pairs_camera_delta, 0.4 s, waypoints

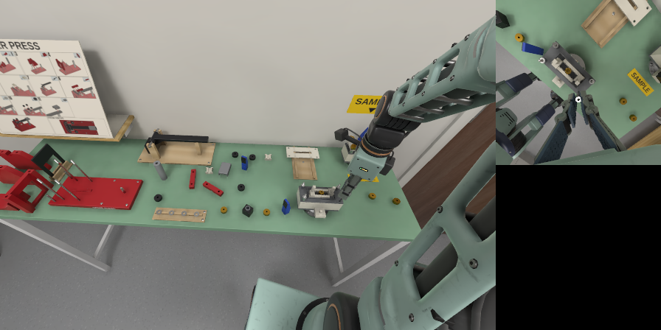R 285 76 614, 0 64 77, 55 -64 53, 10. Base. Camera 653, 0 -64 -77

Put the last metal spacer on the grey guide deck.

position x=+0 y=+1 z=+2 rotation rx=+0.1 ry=-0.3 rz=-0.4 grip=-10 | base forward=+1 left=+0 turn_left=+0.0
